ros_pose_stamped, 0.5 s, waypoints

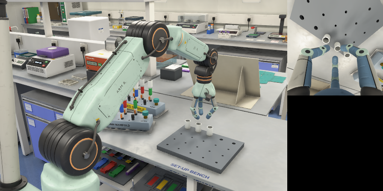R 599 -70 115, 0 1 -100, -12 99 1, 33, tips 0 -24 146, 21 12 146, -21 12 147. Base. Camera -403 -520 635, 74 56 -37, 59 -81 -4
pose: {position: {x: 0.5994, y: -0.0695, z: 0.1146}, orientation: {x: -0.059, y: 0.998, z: 0.004, w: 0.003}}
gripper: {position: 0.0326}
thumb: {thumb_x: 0.0000, thumb_y: -0.0241, thumb_z: 0.1464}
index: {index_x: 0.0212, index_y: 0.0122, index_z: 0.1463}
middle: {middle_x: -0.0211, middle_y: 0.0122, middle_z: 0.1465}
base: {forward: 0.0000, left: 0.0000, turn_left: 0.000}

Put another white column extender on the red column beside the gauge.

pose: {position: {x: 0.6058, y: -0.1041, z: 0.0914}, orientation: {x: -0.059, y: 0.998, z: 0.002, w: 0.004}}
gripper: {position: 0.0327}
thumb: {thumb_x: 0.0000, thumb_y: -0.0243, thumb_z: 0.1465}
index: {index_x: 0.0212, index_y: 0.0123, index_z: 0.1463}
middle: {middle_x: -0.0211, middle_y: 0.0123, middle_z: 0.1465}
